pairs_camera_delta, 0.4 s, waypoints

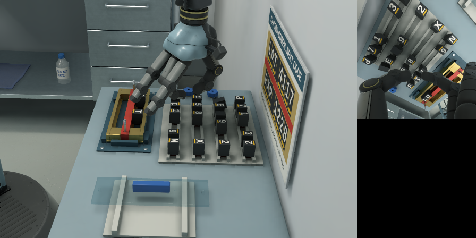R 25 -56 1023, -4 85 52, -84 26 -48, 21, tips 0 -24 158, 30 121 160, 0 21 161, -30 124 157. Base. Camera 572, 2 -85 -52

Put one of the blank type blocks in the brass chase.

position x=+68 y=+12 z=+7 rotation rx=-1.6 ry=+27.2 rz=+16.7 grip=+1 thumb thumb_x=+0 thumb_y=+0 thumb_z=+0 index index_x=+0 index_y=+4 index_z=-3 middle middle_x=+0 middle_y=+0 middle_z=+0 ring ring_x=+0 ring_y=-1 ring_z=+0 | base forward=+0 left=+0 turn_left=+0.0
